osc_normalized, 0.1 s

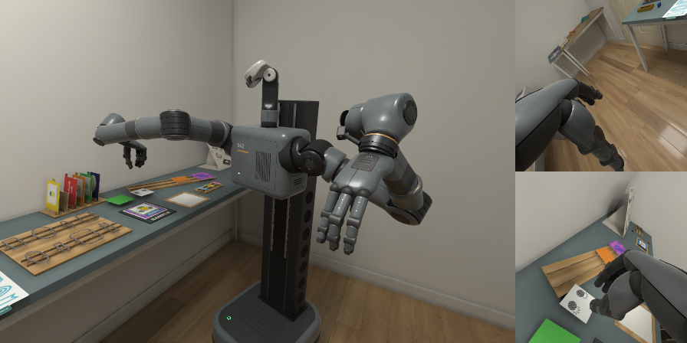R 345 -539 959, 3 -10 -99, -95 -31 0, 21, tips 17 28 124, 25 65 125, 6 65 125, -13 40 66. L 386 468 1045, 0 0 -100, -100 0 0, 96, tips 17 13 122, 29 -106 123, 6 -107 125, -18 -107 121. Base. Camera 799 630 1257, -71 -65 -27, -68 73 3

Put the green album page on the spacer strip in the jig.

[0.078, -0.008, 0.031, -0.031, -0.001, -0.014, 0.57, 0.000, 0.000, 0.000, 0.000, 0.000, 0.000, 0.000, 0.000, 0.000, 0.000, 0.000, 0.000, 0.000, 0.000, 0.000, 0.000, 0.000, 0.000, -1.00, 0.000, 0.000, 0.000, 0.000, 0.000, 0.000, 0.000, 0.000, 0.000, 0.000, 0.000, 0.000, 0.000, 0.000, 0.000]
